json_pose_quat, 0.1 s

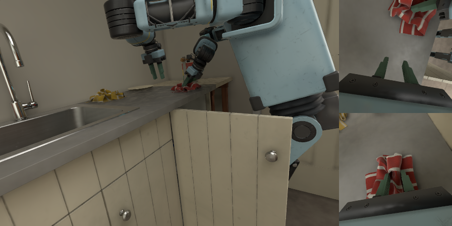R 418 -79 937, 66 -6 -75, -8 -100 1, 30. L 465 111 1012, -2 -21 -98, -100 8 0, 38. Base. Camera -70 836 1064, 54 -80 -26, -84 -53 -12
{"right": {"position": [0.418, -0.079, 0.937], "rotation": [0.017, 0.934, -0.037, 0.355], "gripper": 0.030}, "left": {"position": [0.465, 0.111, 1.012], "rotation": [0.076, 0.673, -0.732, 0.071], "gripper": 0.038}, "base": [0.000, 0.000, 0.000]}

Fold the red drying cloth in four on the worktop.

{"right": {"position": [0.415, -0.079, 0.951], "rotation": [0.015, 0.935, -0.036, 0.353], "gripper": 0.036}}
